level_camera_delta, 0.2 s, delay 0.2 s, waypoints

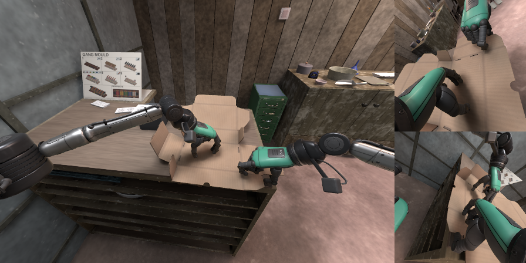R 173 406 264, -13 99 5, -94 -14 33, 30, tips 16 15 107, 16 77 108, 6 43 74, -10 40 66, -21 40 59. L 23 392 366, -4 100 0, -93 -3 -37, 56, tips 15 -11 124, 23 -81 125, 6 -82 125, -10 -40 66, -21 -39 60. Base. Head 6 32. Camera 422, -1 63 78, 100 1 0

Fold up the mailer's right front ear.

R477467506501500500486t500503499i500500500m500500500r500500500l500500500 L495519498496500505503t500499500i501500501m500491502r500500500l501500499 B500500500 E500500
